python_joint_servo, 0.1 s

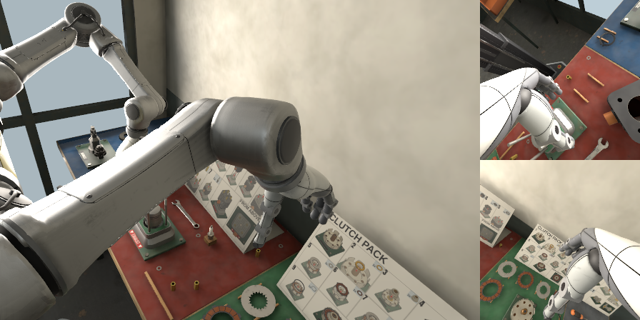R joints 47 126 -29 118 113 -60 24, 473 -511 1374, 0 0 -100, 100 0 0, 104, tips 9 -10 133, 25 112 135, 7 113 135, -11 113 131. L joints 102 52 -114 111 -67 60 49, 473 138 1042, 39 -13 -91, 89 -20 41, 83, tips 11 -2 134, 25 -102 136, 6 -101 135, -12 -100 131. Torso joints 823. Base. Camera 155 -748 1757, 53 62 -58, 80 -59 11
right.servo_j([0.826, 2.198, -0.505, 2.068, 1.972, -1.056, 0.422])
right.gripper.move(0.104)
right.move_thumb(0.009, -0.010, 0.133)
right.move_index(0.025, 0.112, 0.135)
right.move_middle(0.007, 0.113, 0.135)
right.move_ring(-0.011, 0.113, 0.131)
left.servo_j([1.788, 0.913, -1.996, 1.933, -1.164, 1.050, 0.856])
left.gripper.move(0.083)
left.move_thumb(0.011, -0.002, 0.134)
left.move_index(0.025, -0.102, 0.136)
left.move_middle(0.006, -0.101, 0.135)
left.move_ring(-0.012, -0.100, 0.131)
torso.move(0.823)
base.move(0.000, 0.000, 0.000)

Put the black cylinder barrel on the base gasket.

right.servo_j([0.824, 2.198, -0.507, 2.069, 1.970, -1.053, 0.422])
left.servo_j([1.805, 1.070, -2.076, 2.031, -1.410, 0.904, 0.853])
left.gripper.move(0.077)
left.move_thumb(0.011, -0.008, 0.134)
left.move_index(0.025, -0.098, 0.136)
left.move_middle(0.007, -0.099, 0.135)
torso.move(0.824)
